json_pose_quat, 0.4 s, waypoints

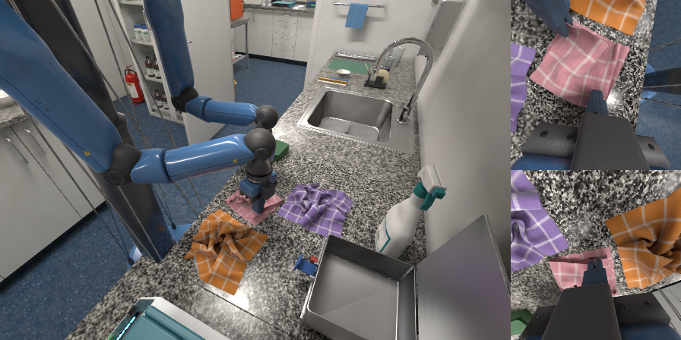R 457 -16 44, -1 0 -100, -39 -92 0, 2. L 394 92 20, -3 -42 -91, -100 8 0, 0. Base. Camera 614 -431 580, -28 70 -66, 93 38 1
{"right": {"position": [0.457, -0.016, 0.044], "rotation": [0.001, -0.980, 0.199, 0.003], "gripper": 0.002}, "left": {"position": [0.394, 0.092, 0.020], "rotation": [0.160, 0.663, -0.716, 0.148], "gripper": 0.000}, "base": [0.000, 0.000, 0.000]}

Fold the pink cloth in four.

{"right": {"position": [0.468, -0.025, 0.024], "rotation": [0.000, -0.979, 0.202, 0.002], "gripper": 0.005}, "left": {"position": [0.394, 0.092, 0.019], "rotation": [0.160, 0.663, -0.716, 0.147]}}
